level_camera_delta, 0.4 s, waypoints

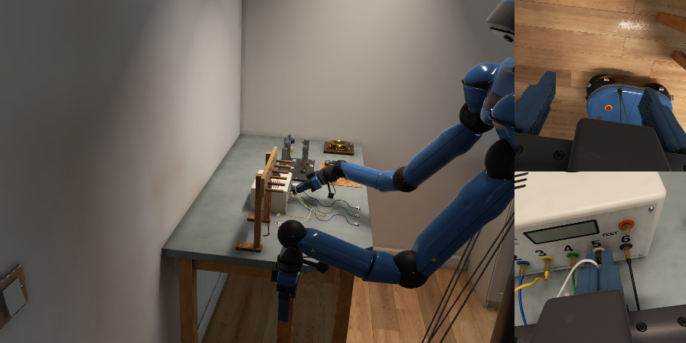R 192 843 1880, -83 54 13, 16 0 99, 5. L 108 830 1073, 0 100 0, 25 0 97, 94. Base. Camera 888, 1 37 93, 100 -3 0

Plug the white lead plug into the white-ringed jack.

R495500501500500501495 L498501500500500500500 B500500500
